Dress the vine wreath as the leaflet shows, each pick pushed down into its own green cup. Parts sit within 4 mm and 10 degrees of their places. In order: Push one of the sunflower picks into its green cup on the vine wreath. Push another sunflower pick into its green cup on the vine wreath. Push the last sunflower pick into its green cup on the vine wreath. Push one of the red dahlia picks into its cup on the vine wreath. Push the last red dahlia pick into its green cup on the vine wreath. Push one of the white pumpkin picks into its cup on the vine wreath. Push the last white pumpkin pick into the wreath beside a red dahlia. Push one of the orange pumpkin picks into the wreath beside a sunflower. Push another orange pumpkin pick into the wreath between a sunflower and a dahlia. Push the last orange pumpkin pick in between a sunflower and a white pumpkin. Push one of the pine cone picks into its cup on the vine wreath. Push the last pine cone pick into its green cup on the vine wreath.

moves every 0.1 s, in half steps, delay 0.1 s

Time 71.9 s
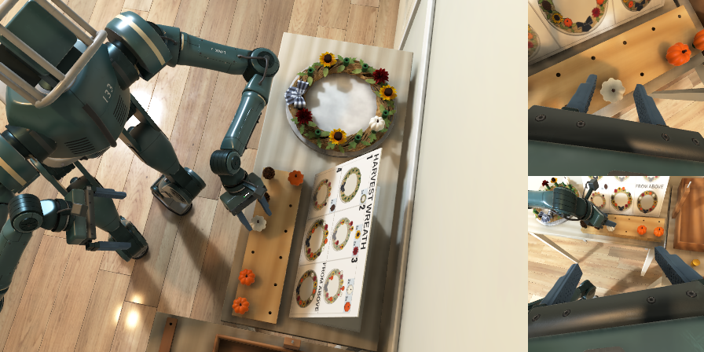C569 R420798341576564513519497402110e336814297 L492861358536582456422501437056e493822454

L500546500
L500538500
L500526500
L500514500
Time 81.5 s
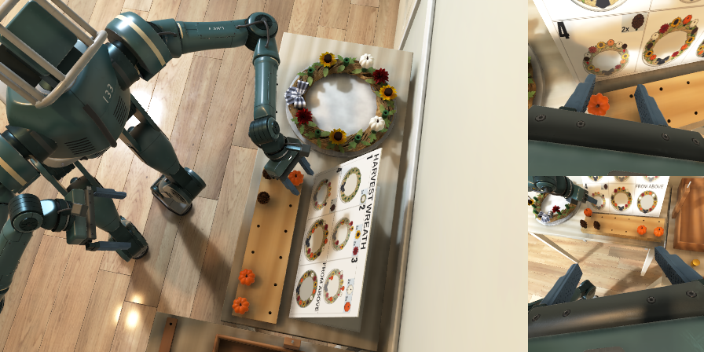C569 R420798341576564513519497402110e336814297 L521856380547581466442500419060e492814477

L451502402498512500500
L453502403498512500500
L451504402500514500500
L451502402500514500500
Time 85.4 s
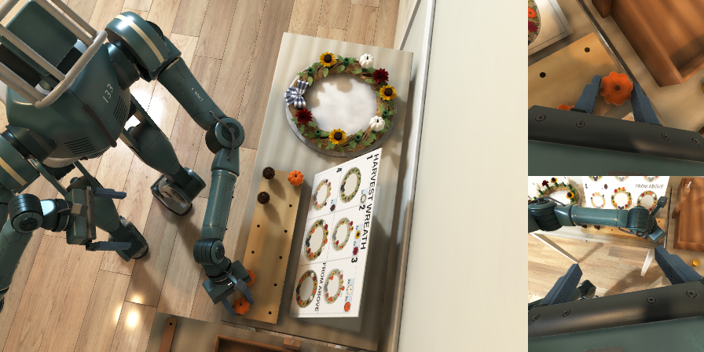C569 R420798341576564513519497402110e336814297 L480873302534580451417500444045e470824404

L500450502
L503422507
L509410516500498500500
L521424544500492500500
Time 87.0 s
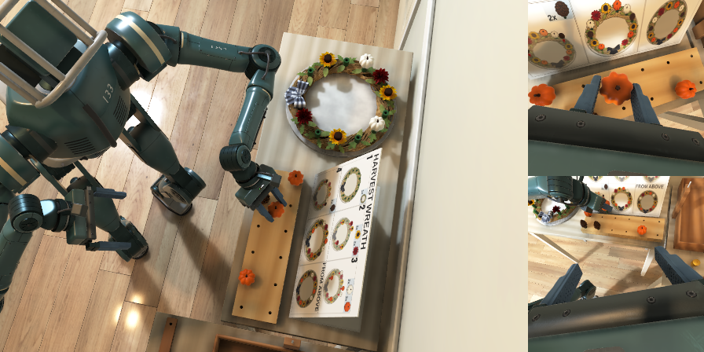C569 R420798341576564513519497402110e336814297 L505852364547580464438501421045e494819455

L520502607500480500500
L516502608502482500500
L514504608502482500500
L511504609500482500500
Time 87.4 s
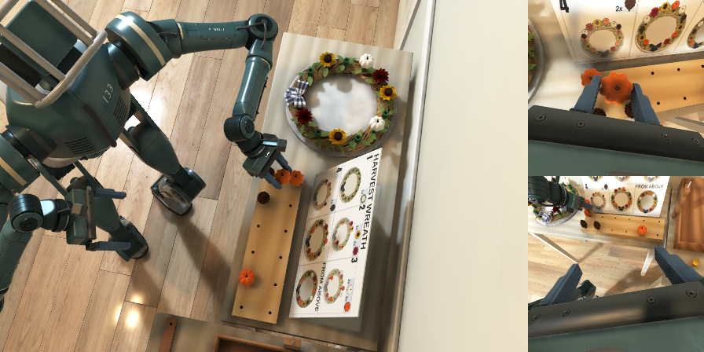C569 R420798341576564513519497402110e336814297 L509852388552580471450501413045e492815476

L509502609500484500500
L509502609502484500500
L508502609502484500500
L508502607500484500500
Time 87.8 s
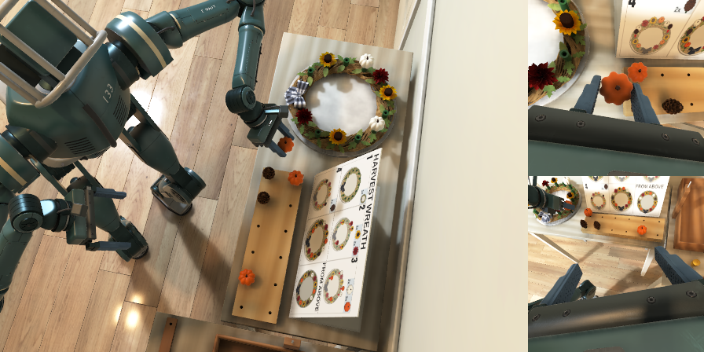C569 R420798341576564513519497402110e336814297 L512853412555580477461501408045e485806497

L508502609500482500500
L508502607500482500500
L509502609500484500500
L508502609500484502500e421432549
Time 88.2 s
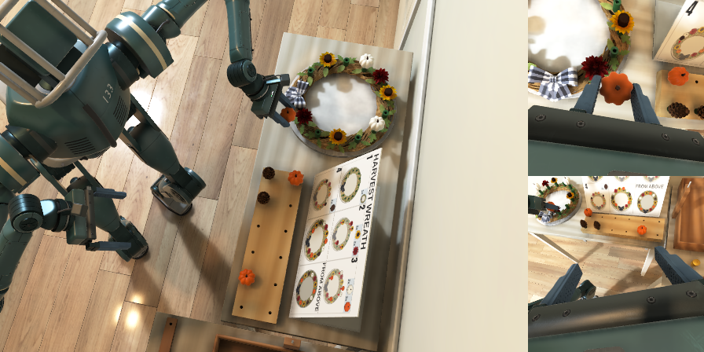C569 R420798341576564513519497402110e336814297 L514853435558580484473501404045e471790514

L508502609502482500500
L509502609502482500500
L509504609500480500500
L508504607500484500500
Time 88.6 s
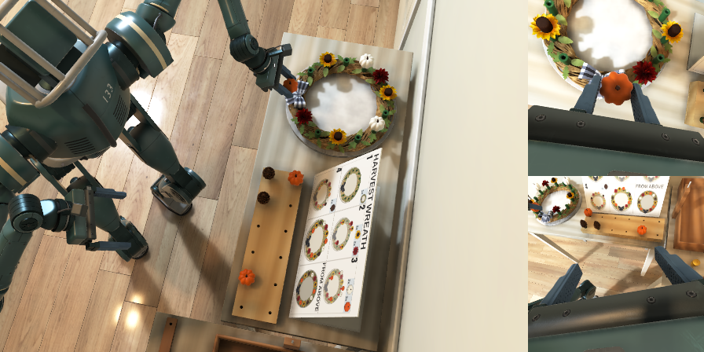C569 R420798341576564513519497402110e336814297 L516853459559580493486501401045e454776523

L507506602500490500500
L507506586500494500500
L504504561500494500500
L503502531
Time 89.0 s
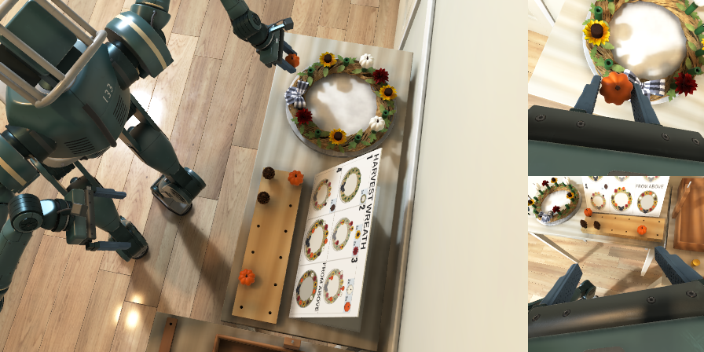C569 R420798341576564513519497402110e336814297 L517855480560580497494501400045e441768525

hold
hold
hold
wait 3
L499502498
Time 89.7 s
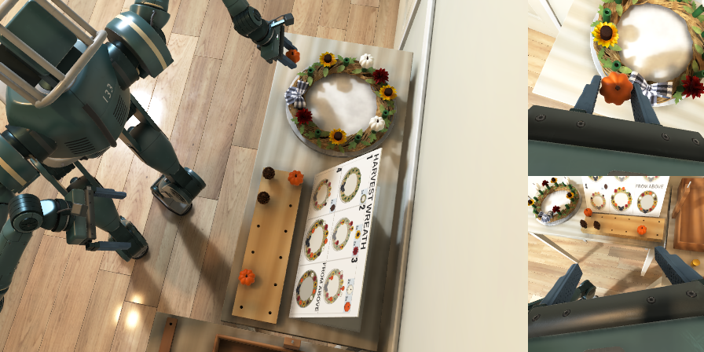C569 R420798341576564513519497402110e336814297 L517855482560580498495501400045e440766525

hold
L500500500
hold
L504500501
L523500499
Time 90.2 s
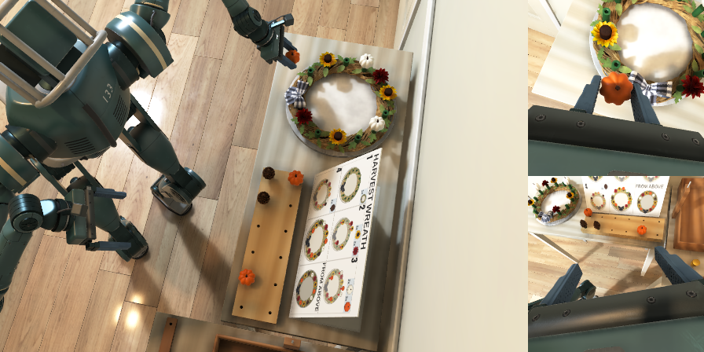C569 R420798341576564513519497402110e336814297 L517855482560580497495501400045e440767525

L546502498
L562506498
L564508498
L543516500500502500500
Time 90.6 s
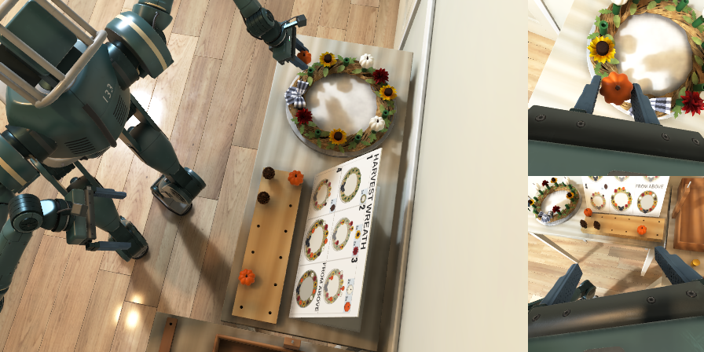C569 R420798341576564513519497402110e336814297 L528856481560580497495501400045e446769524

L516526500
L502528500
L500528500
L500530500
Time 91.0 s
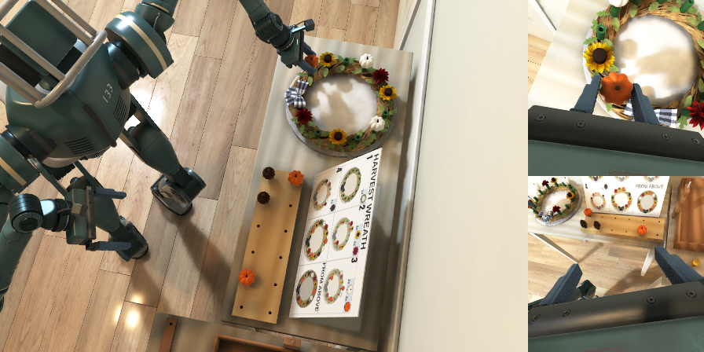C569 R420798341576564513519497402110e336814297 L532861481560580497494501400045e452773523

L500530500
L500518500
hold
L498502500500500502500
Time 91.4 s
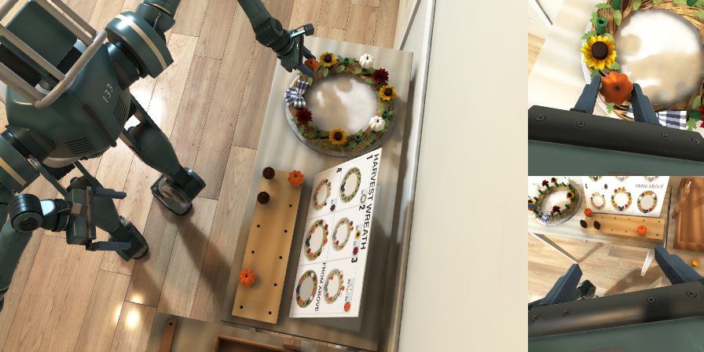C569 R420798341576564513519497402110e336814297 L532866481560580497494501400045e454776523

hold
hold
L500502500500500502511
hold
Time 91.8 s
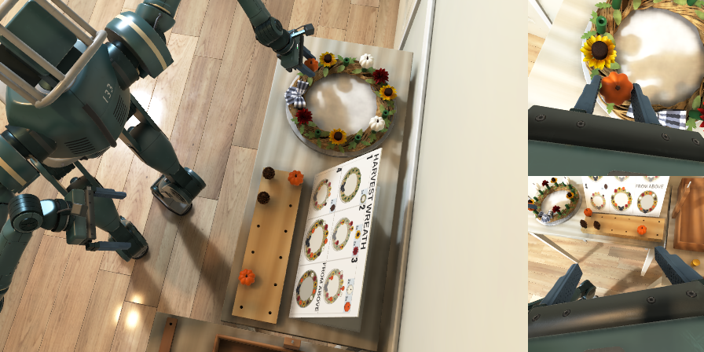C569 R420798341576564513519497402110e336814297 L532866481560580497494501400045e454776523

hold
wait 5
L500500502
hold
hold
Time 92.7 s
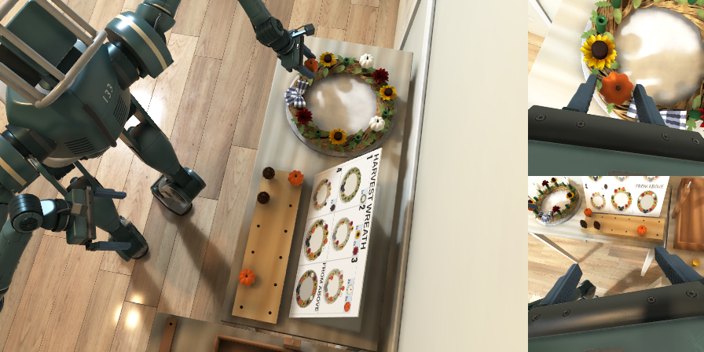C569 R420798341576564513519497402110e336814297 L532866481559581497494500400056e454776523

hold
L494478501
L486454497500500498504
L477442476500504498500
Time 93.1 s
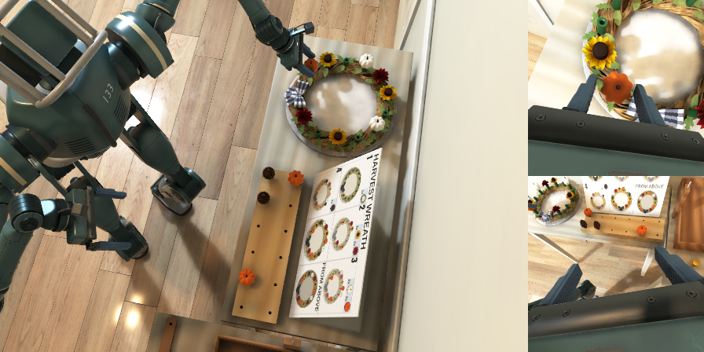C569 R420798341576564513519497402110e336814297 L531863482559581497494500400056e453774523

L473444450500508500500
L473466424500512502500
L473490403500516502500
L476502394500518500500
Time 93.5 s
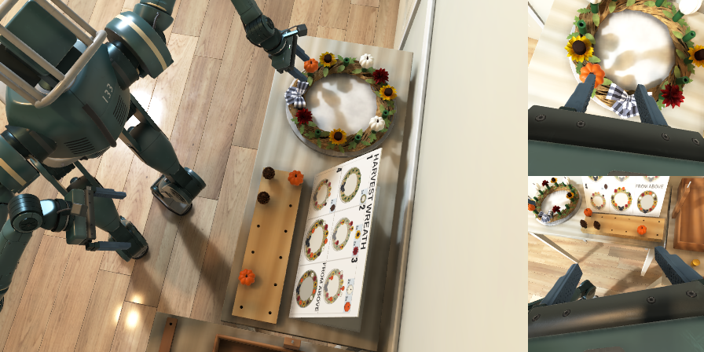C569 R419798341576564513519497402110e336814297 L525853469559581493487500401060e449771523

L476504394500518500500
L476504394500518500500
L476502394500516500500
L476502394500516500500
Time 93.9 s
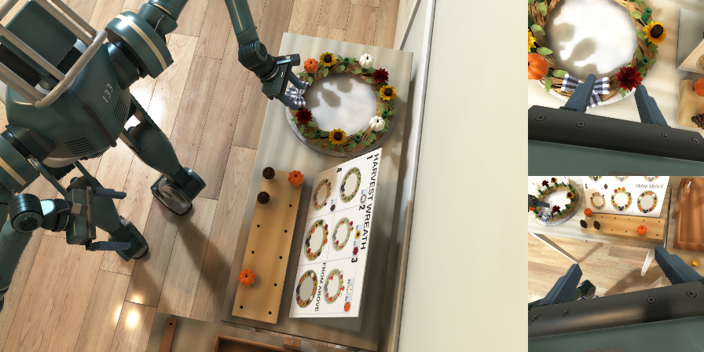C569 R420798341576564513519497402110e336814297 L519854446557581485474501403060e461780520

L476502394500518500500
L475504396500518502500
L475504396500518502500
L474504393500518500500
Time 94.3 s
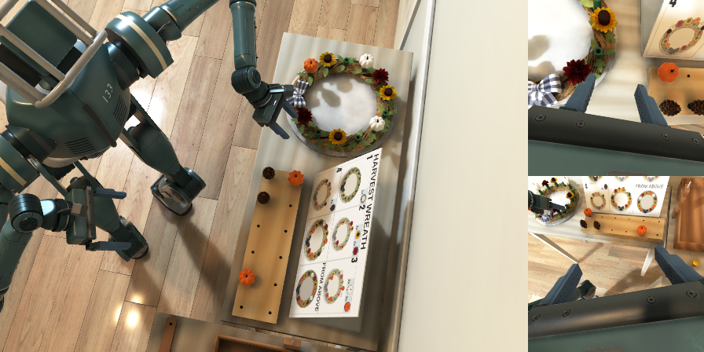C569 R420798341576564513519497402110e336814297 L513855422554581478462500408060e475795510

L473502395500518500500
L471504395500520500500
L473504395500518500500
L473504395500518500500
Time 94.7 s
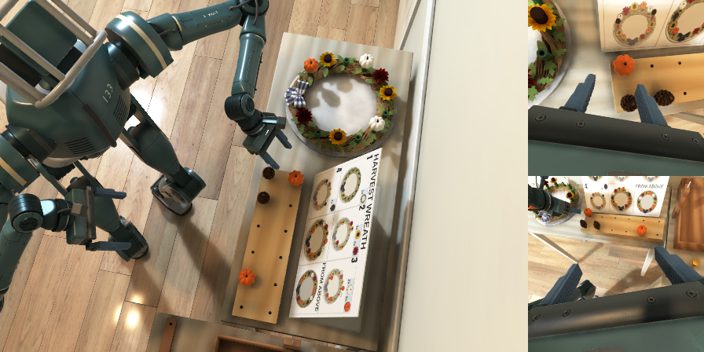C569 R420798341576564513519497402110e336813297 L507855399550581471449501414060e486810493

L471502395500518500500
L469502394500518500500
L471502397500518500500e513524402
L471504397500518500500e508516405
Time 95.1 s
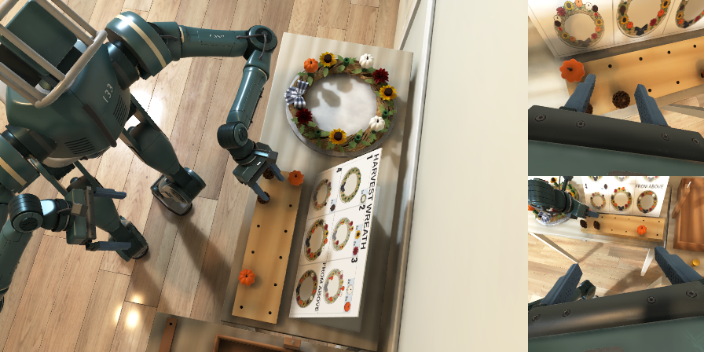C569 R420798341576564513519497402110e336813297 L501856376546582465438501421060e491821471

L471504397500518500500e501514406
L469504394500518502500e495512406
L469502394500520502500
L469502396500522500500
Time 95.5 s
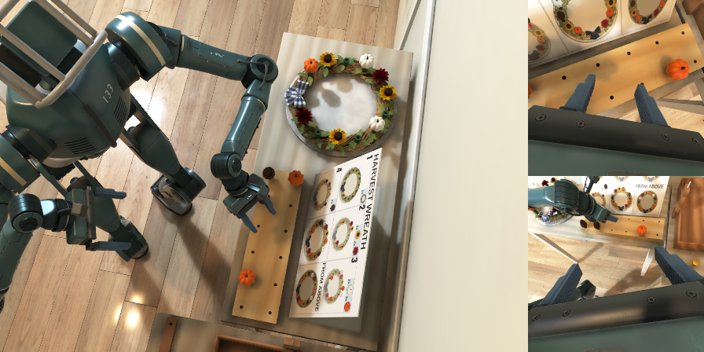C569 R420798341576564513519497402110e336814297 L494857353540582460428501431060e492824450

L470504399498522500500
L470508399498516500500
L473512403500510500500
L478510419500508500500
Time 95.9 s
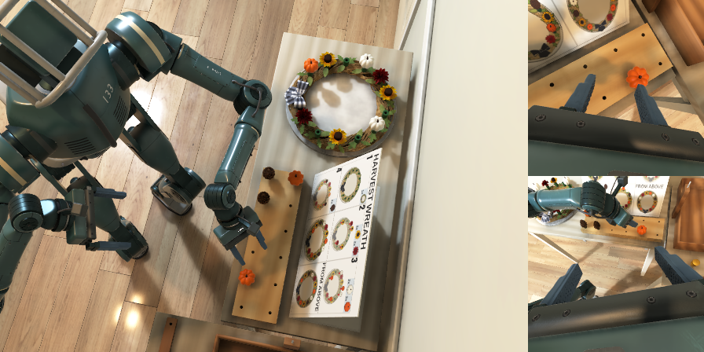C569 R420798341576564513519497402110e336814297 L487858331534583455419501441060e487824431

L485510443
L492506472498502501500
L498502491
hold
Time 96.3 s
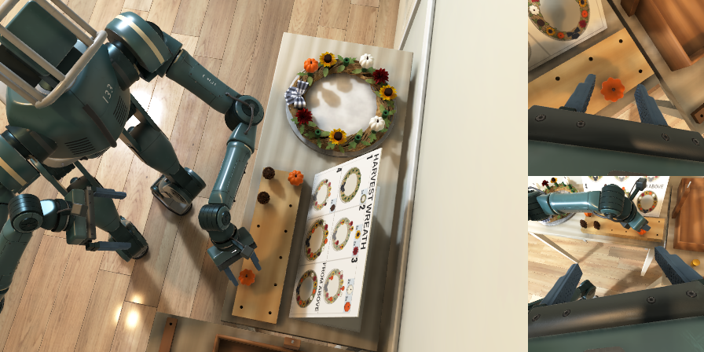C569 R420798341576564513519497402110e336814297 L484860321532583454417500444060e482824420

hold
L500518500500500500496
L500538500
L500548500
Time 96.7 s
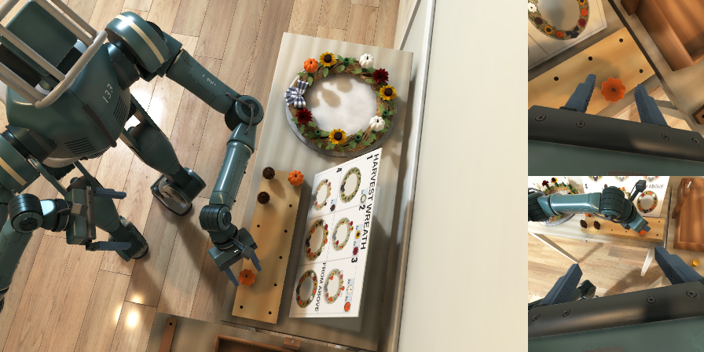C569 R420798341576564513519497402110e336814297 L484863321532583454417500444056e482825420

L500546500
L500538500
L498528500
L500512500
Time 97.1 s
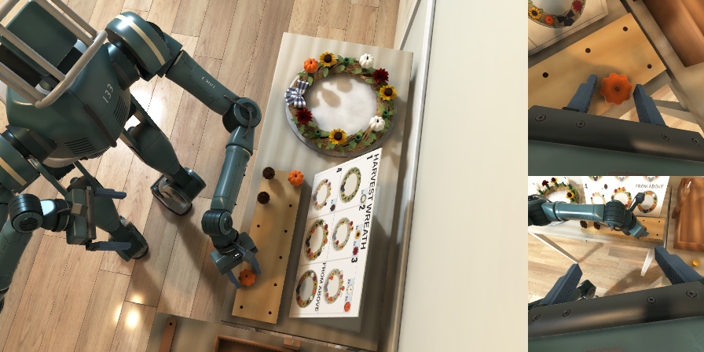C569 R420798341576564513519497402110e336814297 L484872321532583454417500444056e480829421

L500504500
hold
L500500500500500500493
hold
hold
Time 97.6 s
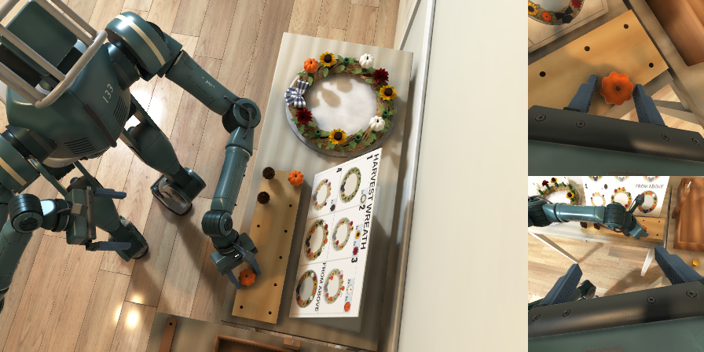C569 R420798341576564513519497402110e336814297 L484873321532583453417500444050e480830421

L500500500500500500493
hold
L500500500500500500493
hold
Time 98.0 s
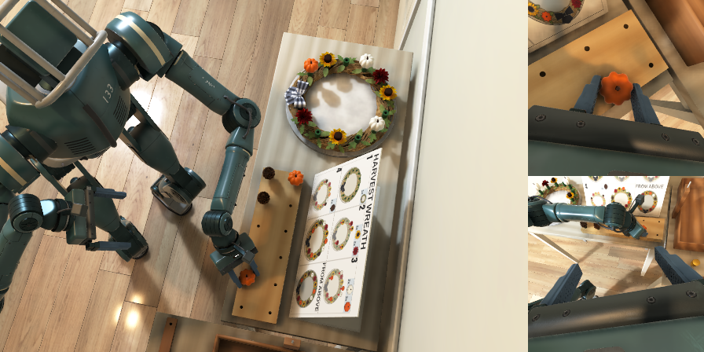C569 R420798341576564513519497402110e336814297 L484873321532583453417500444045e480830421

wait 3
L500474500
L500446502
L502418509
L507408522500498500500
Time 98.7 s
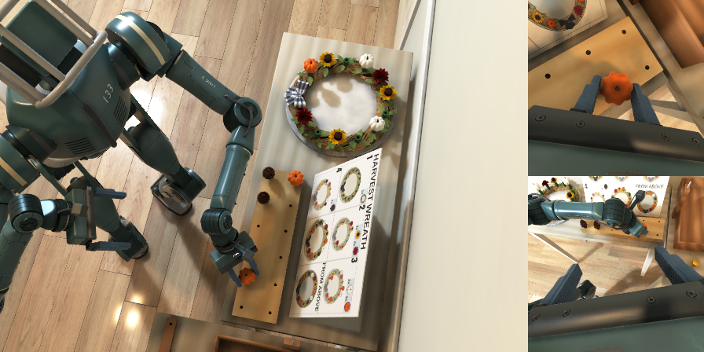C569 R420798341576564513519497402110e336814297 L484867321532582453417500444045e481827420

L519422552500492500500
L528452583500486500500
L534478600500484500500
L537494607502484500500
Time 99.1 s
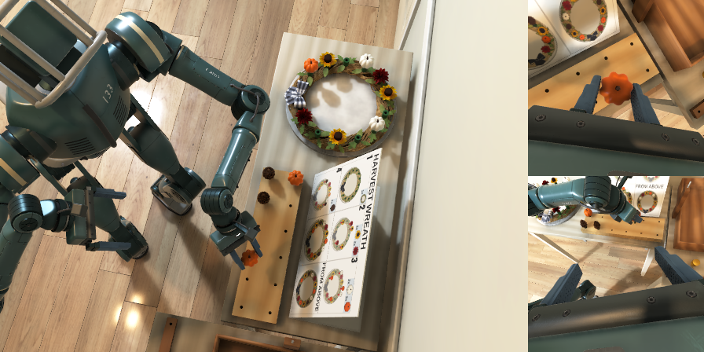C569 R420798341576564513519497402110e336814297 L488851331535582455421500439045e487822428

L537500607502484500500
L536502609502484500500
L534502609502484500500
L536502609500484500500e507484604
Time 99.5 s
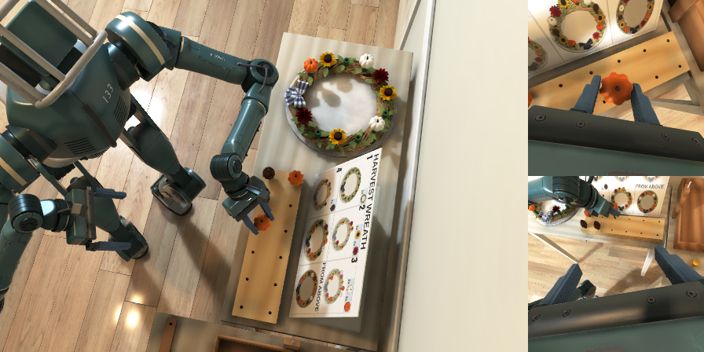C569 R420798341576564513519497402110e336814297 L496850355540582459428500430045e492822448

L536500609500484500500
L536502609502482500500
L536500609502482500500
L534500609500484500500
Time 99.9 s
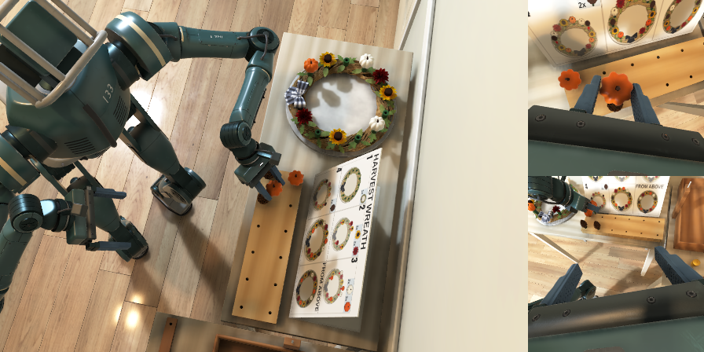C569 R420798341576564513519497402110e336814297 L504850378545582465438501422045e493818471

L535500607500482500500
L537500607500482500500
L537502607500482500500
L535502607500480500500
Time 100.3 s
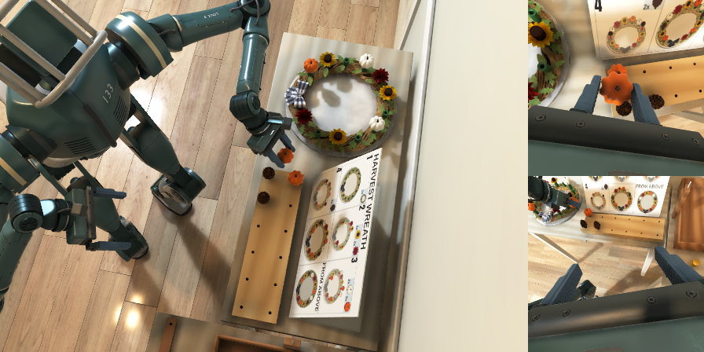C569 R420798341576564513519497402110e336814297 L512850402549582471448500414045e486809494

L534502609502484500500
L534504602502488500500
L529506587500492500500
L520506562500496500500
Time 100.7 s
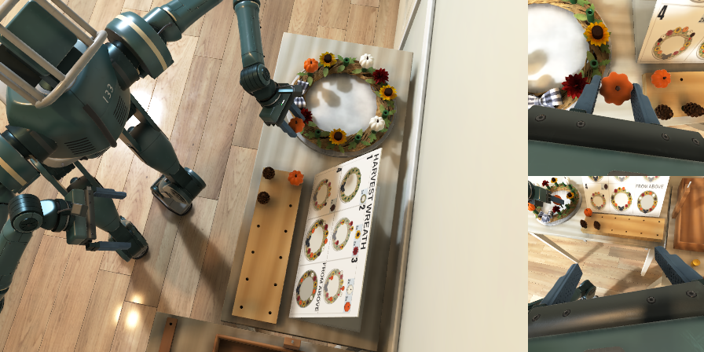C569 R420798341576564513519497402110e336814297 L520850425552582477459501409045e475794511

L511502533
hold
hold
hold
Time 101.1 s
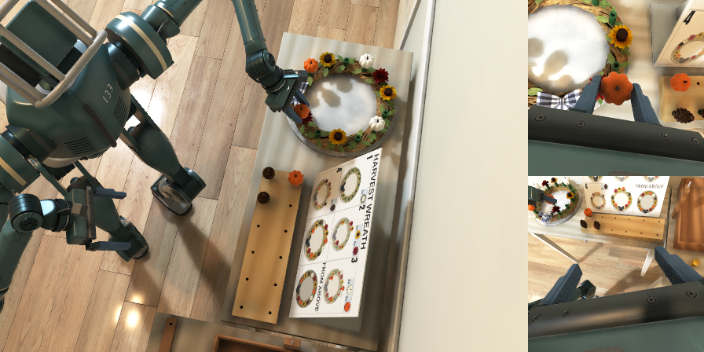C569 R420798341576564513519497402110e336814297 L522851434553582478461501408045e469787515

hold
L518502492
L539506484500500502500
L552512479
L555516476498500501500
